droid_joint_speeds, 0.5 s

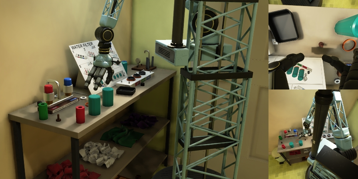R joints -58 42 18 123 -37 19 -31, 210 514 920, 0 1 -100, -74 67 1, 54, tips 0 -40 164, 30 124 157, 0 37 165, -30 124 157. Torso joints 636. Camera -1373 762 1400, 92 -25 -30, -25 -97 3

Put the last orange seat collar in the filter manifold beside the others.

[-0.43, 0.12, -0.02, -0.26, 0.18, 0.12, 0.42, 0.64, 0.000, 0.000, 0.000, 0.000, 0.000, 0.000, 0.000, 0.000, 0.000, 0.000, 0.000, 0.000, 0.000]
